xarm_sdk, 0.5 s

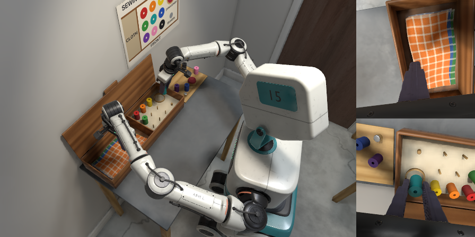R 556 -272 136, 25 -6 -97, 24 97 0, 28. L 591 95 131, 0 0 -100, 97 -24 0, 0. Base. Camera 200 529 1107, 19 -55 -81, -94 -34 1
right.set_servo_cartesian([555.7, -272.5, 136.3, -179.7, 14.8, 166.3])
right.set_gripper_position(186)
left.set_servo_cartesian([591.1, 94.7, 131.3, -179.9, 0.0, 76.3])
left.set_gripper_position(0)
base.move(0.0, 0.0, 0.0)

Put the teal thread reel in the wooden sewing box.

right.set_servo_cartesian([571.9, -195.4, 136.3, -180.0, 14.9, 166.3])
right.set_gripper_position(170)
left.set_servo_cartesian([591.0, 94.7, 131.4, -179.9, 0.0, 76.3])
